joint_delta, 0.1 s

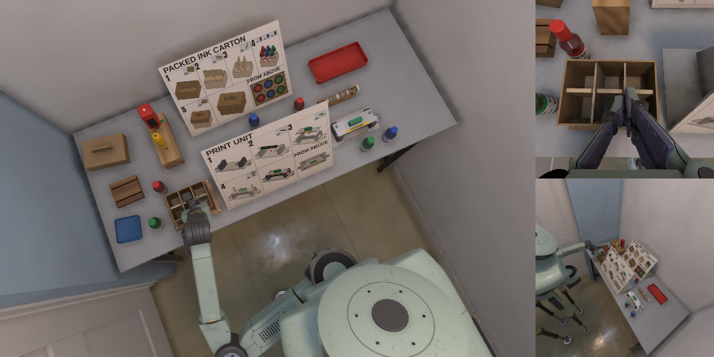R joints -109 85 75 125 93 76 -15, 609 284 80, 50 -1 -87, -2 -100 0, 2. Torso joints 619. Base. Camera 335 146 1295, 20 -10 -97, -43 -90 0

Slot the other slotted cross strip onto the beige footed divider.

R500498502501502499500515 B500500500
